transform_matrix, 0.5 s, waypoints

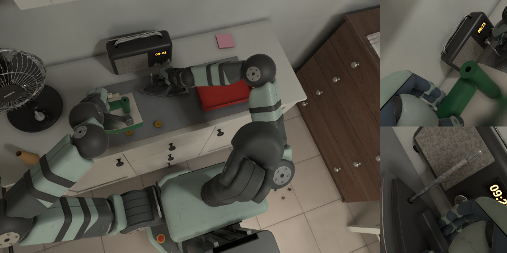R 547 -12 49, 0 -1 -100, 96 27 0, 33, tips 12 17 104, 18 62 105, 3 62 105, -10 63 102. L 375 220 304, 0 0 -100, -99 12 0, 18, tips 14 -25 104, 15 -56 105, 4 -54 105, -11 -52 101. Base. Camera 42 139 1016, 28 -18 -94, -30 -95 10
right matrix: -0.269 0.963 0.004 0.547 0.963 0.269 -0.013 -0.012 -0.014 0.000 -1.000 0.049; gripper: 0.033; thumb: 0.012 0.017 0.104; index: 0.018 0.062 0.105; middle: 0.003 0.062 0.105; ring: -0.010 0.063 0.102
left matrix: -0.117 -0.993 -0.001 0.375 -0.993 0.117 -0.004 0.220 0.004 0.000 -1.000 0.304; gripper: 0.018; thumb: 0.014 -0.025 0.104; index: 0.015 -0.056 0.105; middle: 0.004 -0.054 0.105; ring: -0.011 -0.052 0.101
base: 0.000 0.000 0.000

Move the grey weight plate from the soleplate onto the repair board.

right matrix: -0.270 0.963 0.004 0.547 0.963 0.270 -0.013 -0.012 -0.014 0.000 -1.000 0.049; gripper: 0.021; thumb: 0.013 0.022 0.104; index: 0.018 0.054 0.105; middle: 0.003 0.056 0.105; ring: -0.010 0.056 0.102
left matrix: -0.117 -0.993 0.000 0.374 -0.993 0.117 -0.004 0.220 0.004 0.000 -1.000 0.305; gripper: 0.002; thumb: 0.015 -0.057 0.088; index: 0.016 -0.035 0.097; middle: 0.004 -0.046 0.101; ring: -0.010 -0.050 0.101
